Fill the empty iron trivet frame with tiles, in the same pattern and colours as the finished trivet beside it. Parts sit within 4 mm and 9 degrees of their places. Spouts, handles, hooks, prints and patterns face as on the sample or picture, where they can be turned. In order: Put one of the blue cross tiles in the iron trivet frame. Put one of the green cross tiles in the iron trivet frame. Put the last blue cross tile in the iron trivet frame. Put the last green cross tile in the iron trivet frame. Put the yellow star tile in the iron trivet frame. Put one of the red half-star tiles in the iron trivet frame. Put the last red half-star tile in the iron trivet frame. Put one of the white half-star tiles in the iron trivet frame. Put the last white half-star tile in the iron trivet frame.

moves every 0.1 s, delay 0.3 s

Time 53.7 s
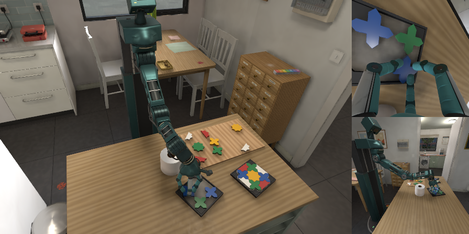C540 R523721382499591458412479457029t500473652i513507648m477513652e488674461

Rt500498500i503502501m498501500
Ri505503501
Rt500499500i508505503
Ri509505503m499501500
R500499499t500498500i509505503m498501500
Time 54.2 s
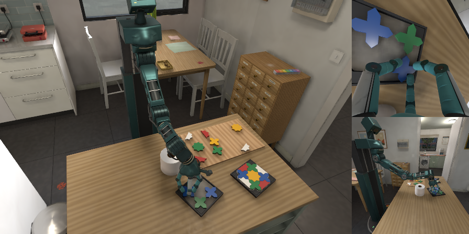C540 R523721382499591458412479457034t500470652i515508648m475515652e488674461

R500497499t500493500i511507502m493504500
R501493500t500487500i514508501m489506500
R506487504t500488500i513507501m489506500
R513482508500501500500
R524482515500503500500
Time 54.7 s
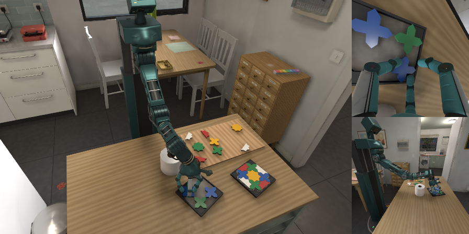C540 R523720382499591458412479457050t500466652i528516652m471517653e488674461

R533483522500504500500
R540488530500504500500
R543493536500505500500
R541497542500505500500
R538499545500504500500
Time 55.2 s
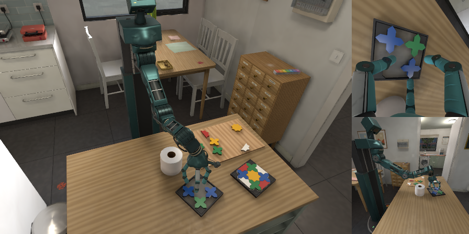C540 R535710390497591458410479461072t500456652i538522653m462522653e496676466

R533503548500504500500
R529505551500504500500
R525508553500504500500
R521510553500504500500
R517511548500504500500
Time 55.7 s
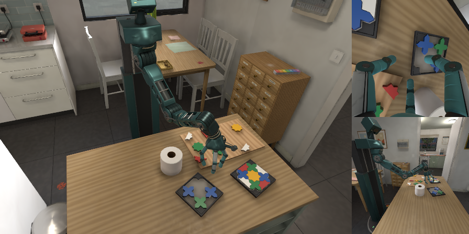C540 R556710415494590458407479469072t500456652i538522653m462522653e507686481

R513511541500503500500
R508509529501502500500
R505506517
R502504507500501500500
hold
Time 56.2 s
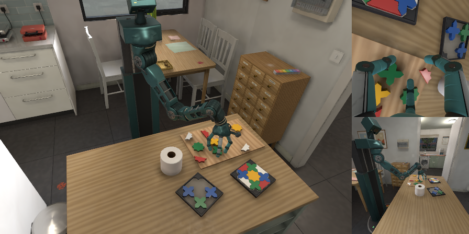C540 R565716441491590458405479475072t500455652i538522653m462522653e510695496

hold
hold
hold
R500503503t500506500i495497500m505497500
R501508505501500501500t500511500i490494500m510494500
R501510504t500512500i489494500m511494500
